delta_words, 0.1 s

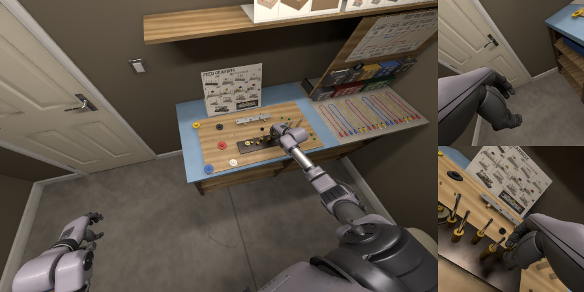R 345 791 500, 0 99 12, -25 -12 96, 11, tips 15 34 124, 22 59 125, 5 60 126, -11 53 122, -30 54 109. L -477 665 -10, 0 100 0, 49 0 -87, 44, tips 15 -18 124, 23 -76 126, 5 -76 125, -13 -76 122, -34 -77 109. Base. Head -29 62. Camera 871, 0 88 47, 100 0 0

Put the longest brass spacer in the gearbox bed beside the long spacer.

R left 1 up 9 open 2t500498500i500502500m500502500r500503500l500503500 L open 1t500501500i500500500m500500500r500500500l500500500 B500500500 E500499
